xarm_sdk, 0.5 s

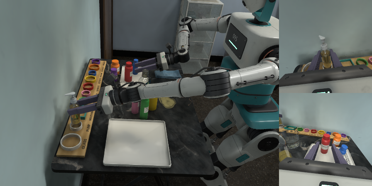R 560 -171 89, 94 -1 -34, -1 -100 0, 54. L 822 240 115, 94 -1 -34, 0 -100 0, 38. Base. Camera 610 980 710, -5 -82 -56, -100 2 7
right.set_servo_cartesian([560.2, -171.0, 89.0, -179.5, -69.9, -1.1])
right.set_gripper_position(358)
left.set_servo_cartesian([822.3, 240.1, 114.9, 179.5, -69.9, 0.2])
left.set_gripper_position(251)
base.move(0.0, 0.0, 0.0)

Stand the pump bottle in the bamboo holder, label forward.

right.set_servo_cartesian([559.9, -171.4, 89.3, -179.6, -69.9, -1.0])
left.set_servo_cartesian([822.7, 240.8, 107.2, 180.2, -70.1, -0.5])
left.set_gripper_position(196)
